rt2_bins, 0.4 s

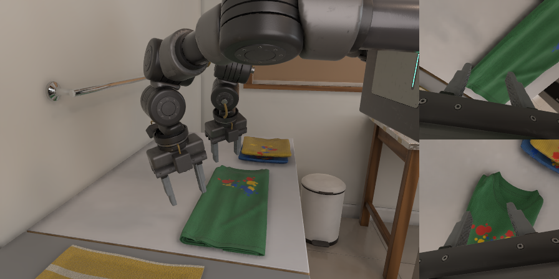R 501 -158 81, -2 -37 -93, -86 -47 20, 60. L 575 109 81, -19 -17 -97, -85 -46 25, 60. Camera 471 714 384, 9 -95 -29, -100 -9 1

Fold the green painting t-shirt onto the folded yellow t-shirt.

0 102 170 122 136 122 176 115 117 92 122 143 125 175 117
